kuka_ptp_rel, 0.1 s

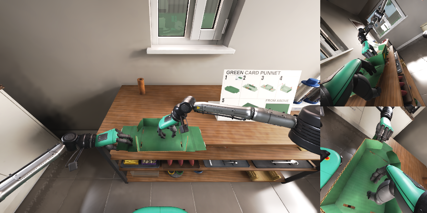R joints 83 38 -96 98 -92 54 155, 455 -43 21, -3 -19 -98, 14 97 -19, 30, tips 15 24 125, 24 70 125, 6 69 125, -10 40 66, -21 39 59. L joints 4 55 -19 101 126 -52 -90, 405 171 7, 15 -55 -82, -22 79 -57, 44, tips 15 -17 124, 23 -75 126, 6 -76 126, -10 -40 66, -22 -39 59. Torso joints 249. Base. Head 0 35. Camera 138 0 508, 75 0 -67, 0 -100 0

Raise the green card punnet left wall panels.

R: PTP_REL {A1 -0.02, A2 0.01, A3 0.01, A4 -0.04, A5 0.04, A6 -0.01, A7 -0.07}
R: GRIP(41.0)
L: PTP_REL {A1 3.35, A2 1.54, A3 -3.26, A4 1.80, A5 -4.93, A6 1.04, A7 5.84}
L: GRIP(42.2)
L: SET_index({index_x -0.1, index_y 2.4, index_z 0.2})
L: SET_middle({middle_x 0.0, middle_y 2.0, middle_z 0.7})
